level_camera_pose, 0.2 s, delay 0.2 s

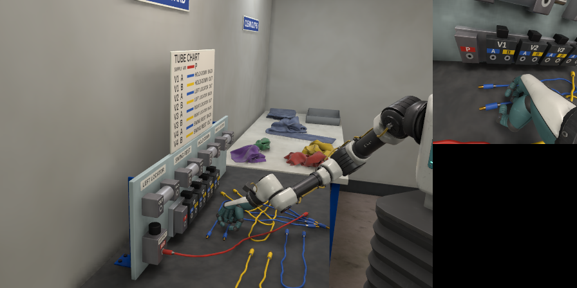R 58 654 1234, -29 90 -33, -74 0 67, 10, tips 18 30 107, 18 65 108, 7 44 74, -10 40 66, -22 39 59. Base. Camera 1510, 1 26 96, 100 -3 0
R514663558471590467426500567010t500500500i500500500m500500500r500500500l500500500 B500500500

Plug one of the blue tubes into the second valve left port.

R513669557471590468426500567010t500499500
